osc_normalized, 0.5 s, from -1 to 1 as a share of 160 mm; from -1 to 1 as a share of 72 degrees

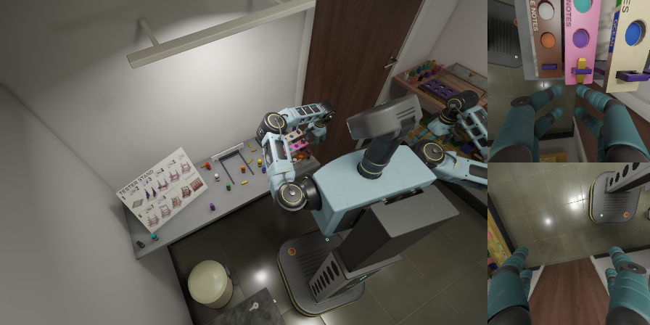R 193 -453 214, 0 1 -100, 2 100 1, 112, tips 19 -66 131, 19 66 131, -19 66 131, -19 -66 131. L 464 -79 101, 15 4 -99, 96 22 15, 16, tips 18 17 131, 19 -16 131, -19 -16 131, -19 16 131. Base. Camera -241 421 1061, 58 -11 -81, -29 -95 -8

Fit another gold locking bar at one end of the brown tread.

[0.000, 0.000, 0.000, 0.000, 0.000, 0.000, -1.00, 0.000, 0.000, 0.000, 0.000, 0.000, 0.000, 0.000, 0.000, 0.000, 0.000, 0.000, 0.000, 0.105, -0.001, 0.312, -0.012, -0.001, 0.059, 0.71, 0.000, 0.000, 0.000, 0.000, 0.000, 0.000, 0.000, 0.000, 0.000, 0.000, 0.000, 0.000, 0.000, 0.000, 0.000]
